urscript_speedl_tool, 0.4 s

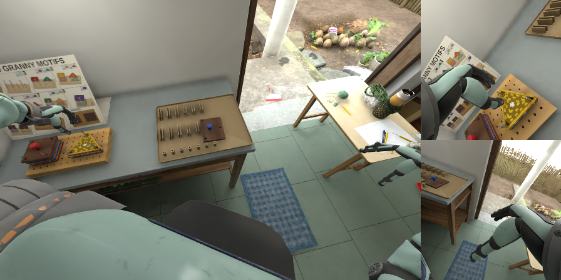R 450 441 177, -42 91 0, 0 0 100, 81, tips 13 -10 103, 18 89 104, 3 90 105. L -508 449 340, 0 100 -8, 7 -8 -99, 35, tips 13 -16 105, 18 -63 105, 4 -63 105. Base. Head 20 54. Camera 617, -2 85 52, 100 3 0

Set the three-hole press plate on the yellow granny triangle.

speedl(in_tool([0.000, 0.000, 0.000, 0.00, 0.00, 0.00]), a=5) # right
rq_move(0) # right
set_thumb([0.000, 0.000, 0.000]) # right
set_index([0.000, 0.000, 0.000]) # right
set_middle([0.000, 0.000, 0.000]) # right
speedl(in_tool([0.274, -0.036, 0.018, -0.05, -0.03, 0.48]), a=5) # left
rq_move(145) # left
set_thumb([0.000, 0.000, 0.000]) # left
set_index([0.000, 0.000, 0.000]) # left
set_middle([0.000, 0.000, 0.000]) # left
set_base([0.000, 0.000, 0.000])
set_head([0.00, 0.00])
